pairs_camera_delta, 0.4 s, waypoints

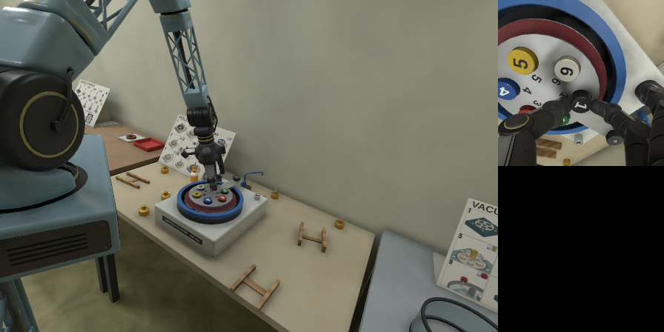R -141 65 988, 10 88 46, -7 -45 89, 25, tips 0 -25 175, 30 95 176, 0 23 177, -30 95 177. Base. Camera 630, 13 -90 -41

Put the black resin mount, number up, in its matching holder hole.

position x=+0 y=-2 z=-1 rotation rx=+0.0 ry=-0.6 rz=-0.3 grip=+3 thumb thumb_x=+0 thumb_y=-2 thumb_z=+0 middle middle_x=+0 middle_y=+1 middle_z=+0 ring ring_x=+0 ring_y=+0 ring_z=+0 | base forward=+0 left=+0 turn_left=+0.0
